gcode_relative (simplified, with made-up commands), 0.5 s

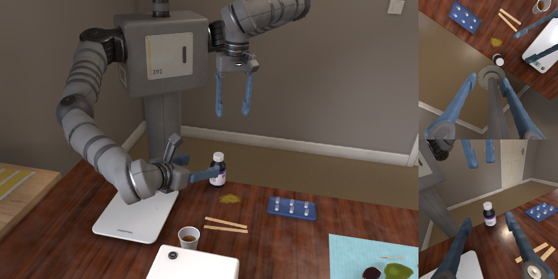R 581 -98 120, -47 81 -34, 87 50 0, 84. L 514 35 233, 1 0 -100, -23 -97 0, 60. Camera 1304 -437 656, -78 39 -49, 44 90 3

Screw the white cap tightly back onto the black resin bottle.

T1 G91 G1 X0.0 Y0.0 Z0.0 A0.1 B-0.1 C-0.2 S86.7
T2 G91 G1 X0.0 Y0.1 Z0.0
